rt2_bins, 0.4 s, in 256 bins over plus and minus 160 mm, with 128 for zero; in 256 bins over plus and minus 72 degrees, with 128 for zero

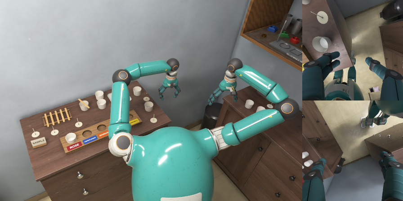R 283 -337 209, 0 0 -100, 0 100 0, 126, tips 0 -75 146, 12 74 147, -12 74 147. L 450 -75 115, 1 0 -100, 0 -100 0, 62, tips 0 40 145, 12 -39 147, -12 -39 147. Base. Camera -595 227 1099, 71 -13 -69, -15 -99 4

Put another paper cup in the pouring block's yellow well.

0 128 128 128 128 128 128 0 128 128 128 128 128 128 128 128 128 138 185 108 128 128 126 129 128 128 128 128 128 128 128 128 128 128 128 128
